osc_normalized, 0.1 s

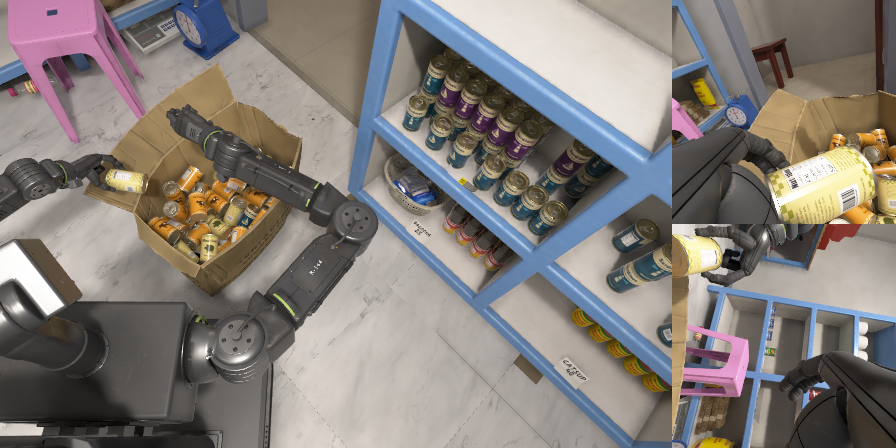R 614 -40 588, 88 11 -47, 4 95 31, 63, tips 13 2 105, 20 77 105, 5 77 106, -8 33 56, -18 33 50. L 538 182 439, 3 -42 -91, -99 12 -9, 47, tips 12 -9 105, 19 -69 106, 5 -68 105, -8 -35 47, -18 -35 43. Base. Camera -52 -316 1364, 45 -7 -89, -1 -100 7

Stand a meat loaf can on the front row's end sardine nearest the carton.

[-0.124, 0.013, -0.078, 0.175, 0.361, -0.082, -0.56, 0.000, 0.000, 0.000, 0.000, 0.000, 0.000, 0.000, 0.000, 0.000, 0.000, 0.000, 0.000, 0.000, 0.000, 0.000, 0.000, 0.000, 0.000, 0.000, 0.000, 0.000, 0.20, 0.000, 0.000, 0.000, 0.000, 0.000, 0.000, 0.000, 0.000, 0.000, 0.000, 0.000, 0.000, 0.000, 0.000, 0.000, 0.000, 0.000, 0.000]
